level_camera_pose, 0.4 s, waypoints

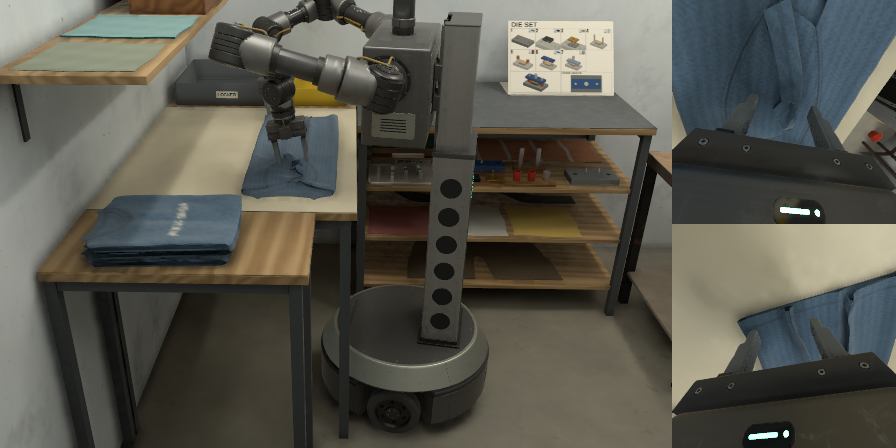R -199 759 2403, 17 99 0, 99 -17 -3, 70. L -125 756 1920, 17 99 -1, 99 -17 -3, 70. Base. Camera 803, 0 45 89, 100 0 0
R450690851517599500599483497070 L469689730517599499599483497070 B500500500

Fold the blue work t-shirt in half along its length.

R474690849534594499594466497070 L500689728534594499594466498070
